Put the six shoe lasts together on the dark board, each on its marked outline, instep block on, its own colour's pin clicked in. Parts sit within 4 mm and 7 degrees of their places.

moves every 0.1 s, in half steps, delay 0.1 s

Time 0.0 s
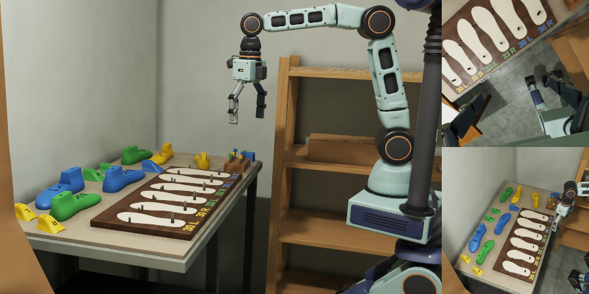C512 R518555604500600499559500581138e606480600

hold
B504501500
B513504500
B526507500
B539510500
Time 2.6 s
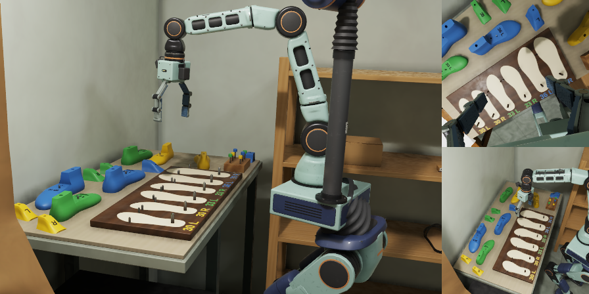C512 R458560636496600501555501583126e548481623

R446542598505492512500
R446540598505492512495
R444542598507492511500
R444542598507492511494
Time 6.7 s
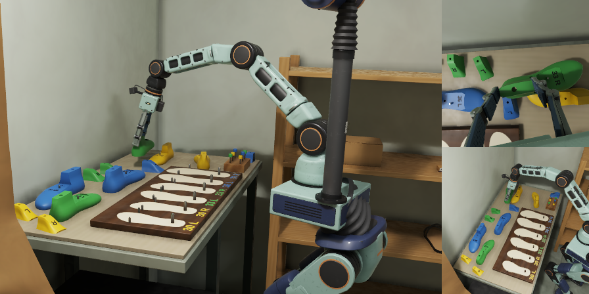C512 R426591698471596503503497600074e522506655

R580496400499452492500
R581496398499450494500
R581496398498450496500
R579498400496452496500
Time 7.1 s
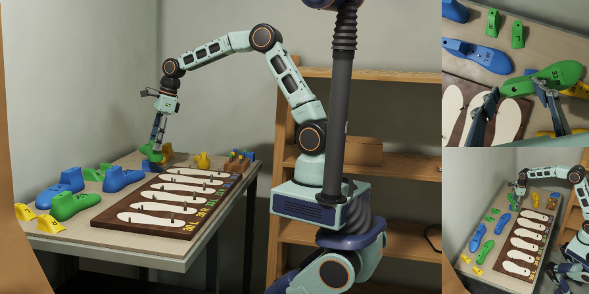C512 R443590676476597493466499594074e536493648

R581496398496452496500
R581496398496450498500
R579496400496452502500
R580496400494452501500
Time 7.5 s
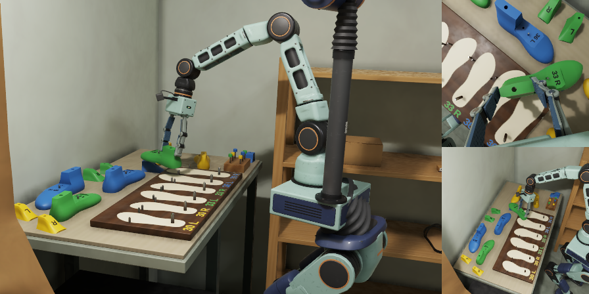C512 R460590653482597483434501575074e548484640

R580496400494452501500
R576496402494452503500
R570496409494458505500
R561496423494464505500
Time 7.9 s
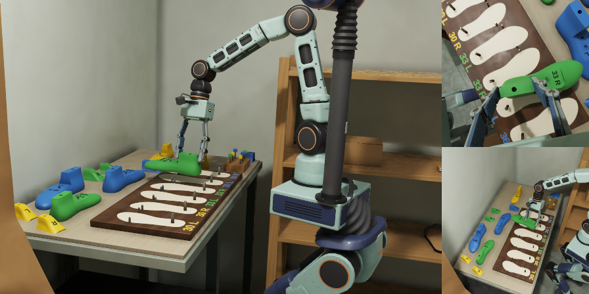C512 R477589632488596473412502547074e560479629

R540496447494474503500
R525496468496484502500
R511496485
R502498496
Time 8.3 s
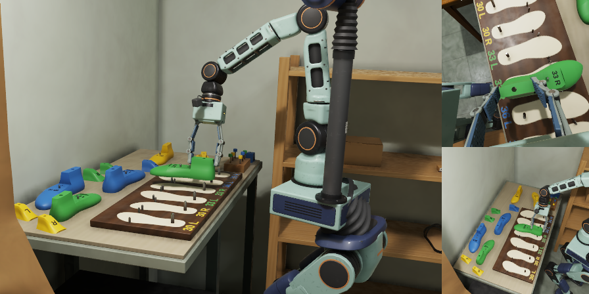C512 R487589619491594467404500528074e566477621

hold
R498498502500500502500
hold
hold
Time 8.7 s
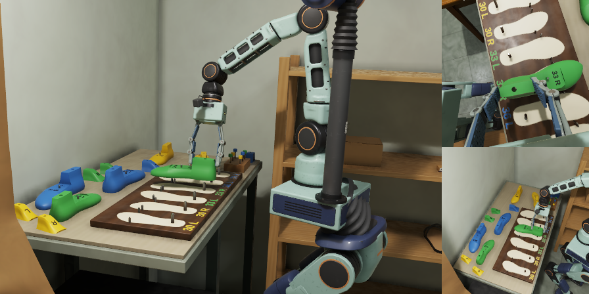C512 R488589618491594467404501527074e566477621

R498506498
R498514496500502504500
R500518498
R500520500
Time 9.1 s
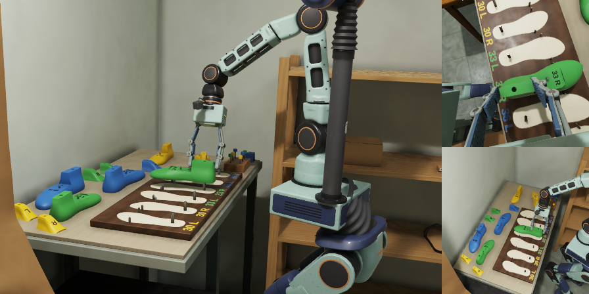C512 R487591618490594467404499528074e566478621

R500526500
R498530500
R500526500
R500518502
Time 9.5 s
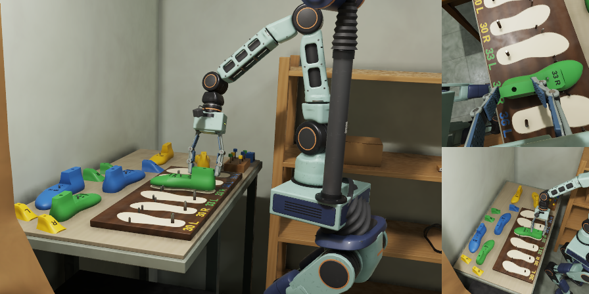C512 R487598618490594467404500528074e563478625

hold
hold
R500500500
hold
R500502500500500500516
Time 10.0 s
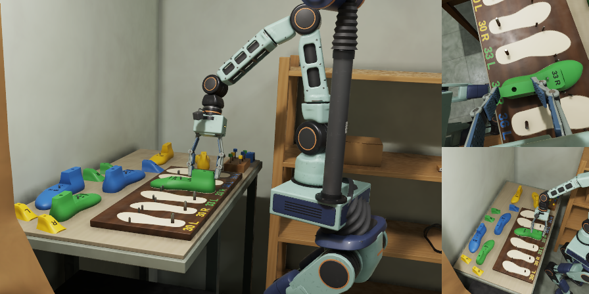C512 R488599618490594467404500528074e562478626

hold
R498500500
R500498500
R500496500
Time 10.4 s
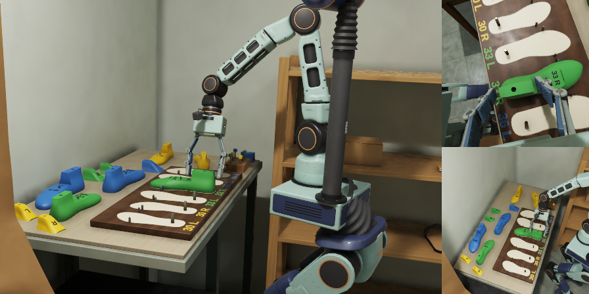C512 R487599618490594467404500528090e561479626

R502494502
R502488504
R503474508
R502462522502504498500
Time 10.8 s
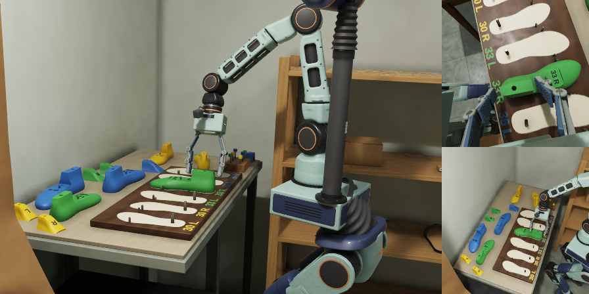C512 R488597619490594467404500528090e562478625

R489462559504520494500
R474470598505534492500
R464486617505542490500
R462500621507544491500
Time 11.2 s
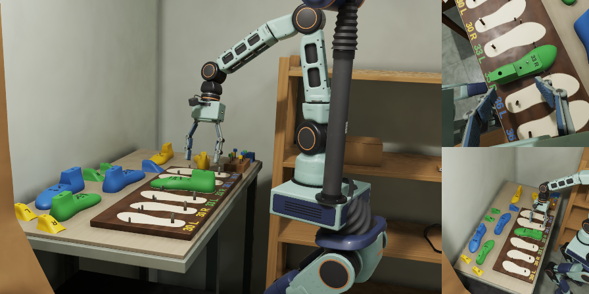C512 R484590634489595471411503545090e564478625

R457506627507546491500
R458506625507546493500
R460506623506544495500
R460504623506544497500
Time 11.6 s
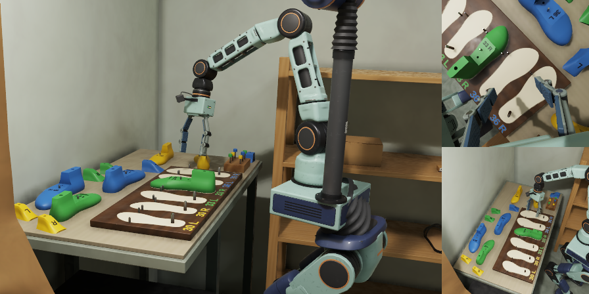C512 R476591662487597479431506572090e555482639

R458504625506546497500
R458506625508546497500
R458506623508546499500
R458504621506546500500
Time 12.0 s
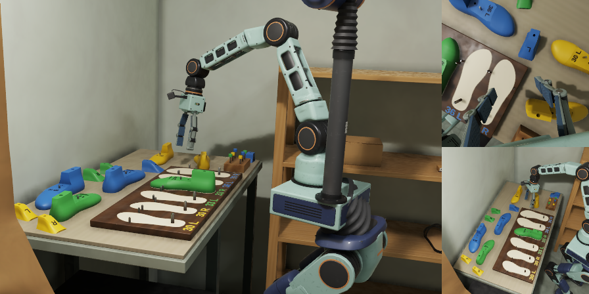C512 R467592689485598488460505591090e546489651

R458504625506546502500
R458506623506546502500
R456504621506546502500
R456504619504544504500
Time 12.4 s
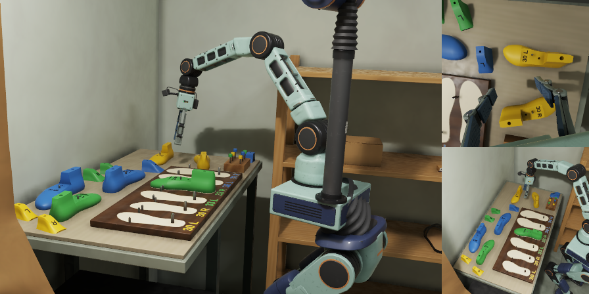C512 R459593716483598497494502600090e536500662

R461506611504542504500
R466506598504536504500
R474502566504524504500
R485502539504514504500
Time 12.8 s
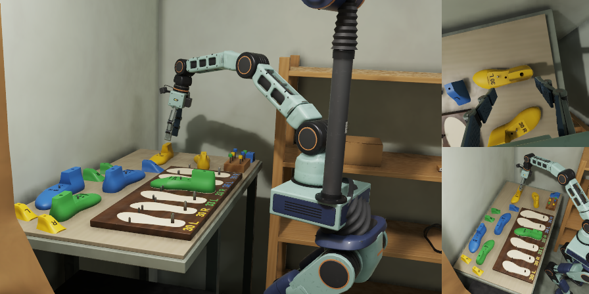C512 R451594739481598503522501597090e526517673

R491498517504508502500
R496500506
hold
hold
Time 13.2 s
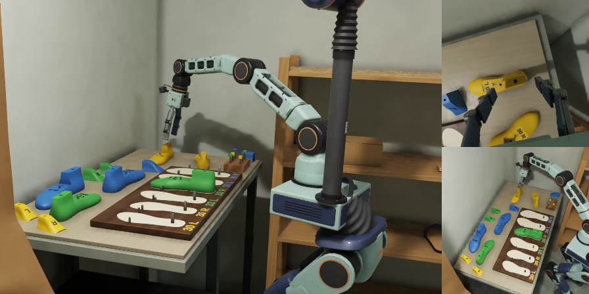C512 R449594743480598506527500596090e524522675

R496514502
R492532501
R490544501498500502500
R490546501
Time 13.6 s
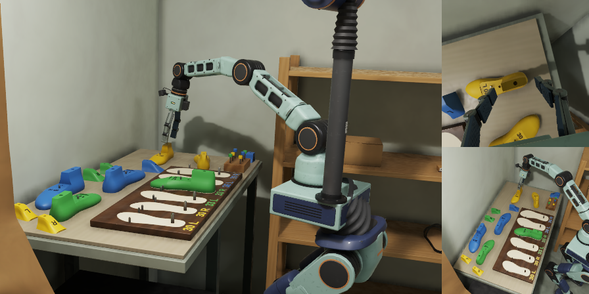C512 R448598743480598506527500596090e523523675

R492538501500500500500
R494526501500500500460
R496512502500500500460
R500504502500500500460
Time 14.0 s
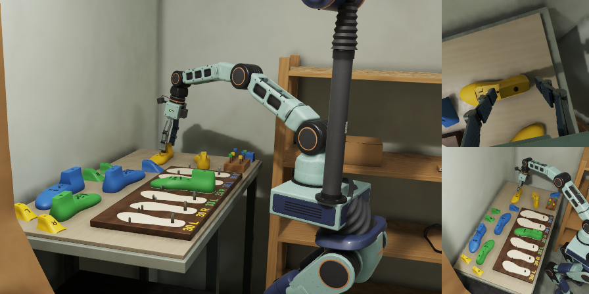C512 R447606743480598505527501596090e522527677

R500502498
hold
R500500500
R500500500500500500460
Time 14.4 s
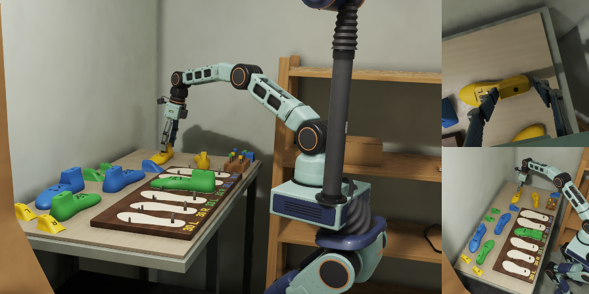C512 R447606743480598505527500596075e522527677

R500500500500500500460
R500498500500500500490
R500480500500502500490
R500458494500504500490
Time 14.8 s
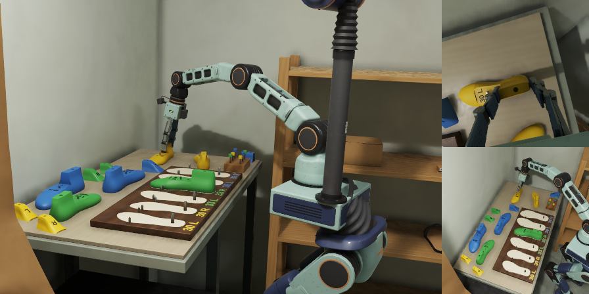C512 R447606743480598505527500596067e522527677

R503428468500512500500
R507412438498522498500
R510424408496526498500
R513454389496526498500
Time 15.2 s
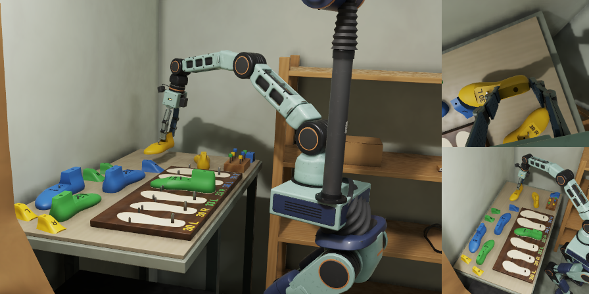C512 R448590734481598508539500592067e524517670

R514476379496526496500
R515484373496526496500
R515492373496526498500
R516496375496526498500
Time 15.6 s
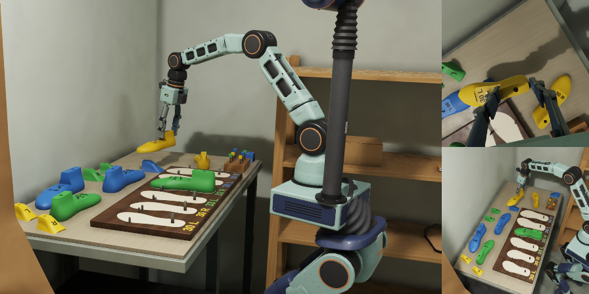C512 R450586707485598510557500582067e529498652

R516496377496528498500
R515498373496528498500
R515496373496526498500
R514496375496526498500
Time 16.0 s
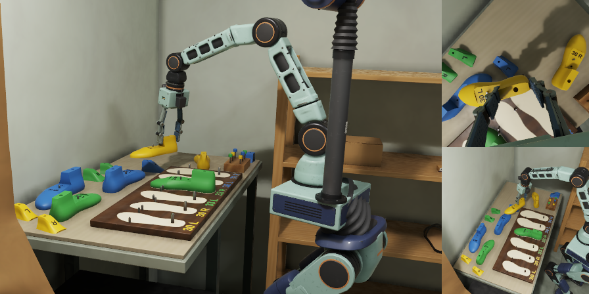C512 R454585680488599512573500568067e536488636

R512496377496526500500
R513496373498528500500
R515496373498528500500
R514496375498528500500
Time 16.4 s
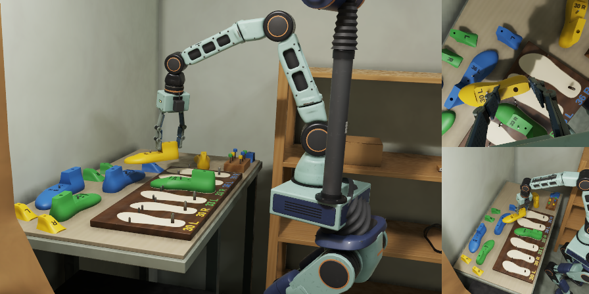C512 R456585652492599514585500552067e541484624

R515498373498528498500
R515496373498526500500
R514498375498526500500
R514496377500528500500
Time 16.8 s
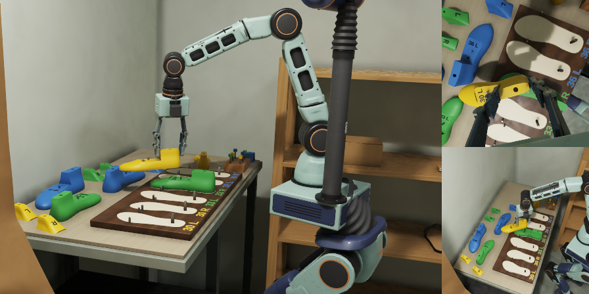C512 R459584624495599515594499533067e544482616

R512496375500528500500
R514496375500526502500
R514496375500526502500
R514498377500526502500
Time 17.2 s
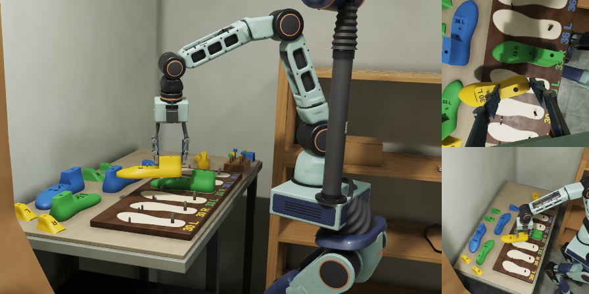C512 R462584596499598517599499513067e543483608

R514498375500528502500
R515496373500528502500
R514498377502526502500
R514502377502526500500
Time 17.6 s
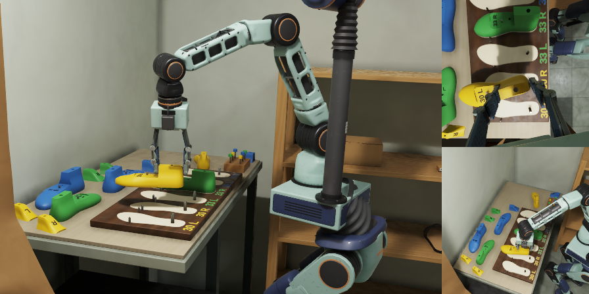C512 R465583569502598519600499492067e538487599

R513510387502524502500
R510520408500520502500
R507524444500514502500
R502524474500510502500
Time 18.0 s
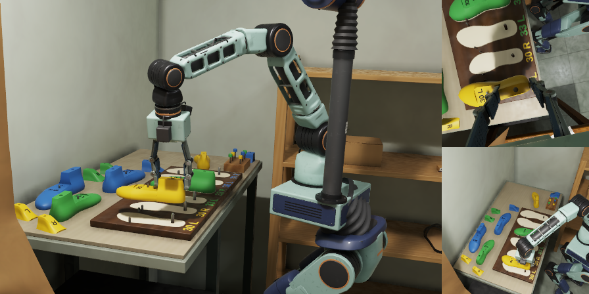C512 R468587547506598520597499476067e531495586

R501514492
hold
hold
hold
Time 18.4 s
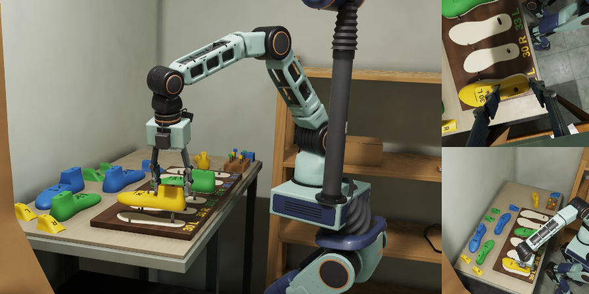C512 R468590545506598520596500473067e530497584

hold
R500508502
R502518504
R502524504
R500522502
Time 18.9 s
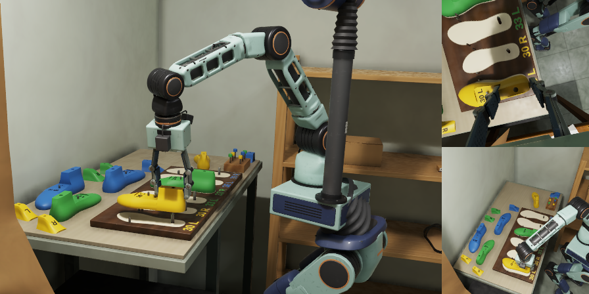C512 R468592545506598520596500473067e530497584

R500528500
R500532498
R500528500
R500518500
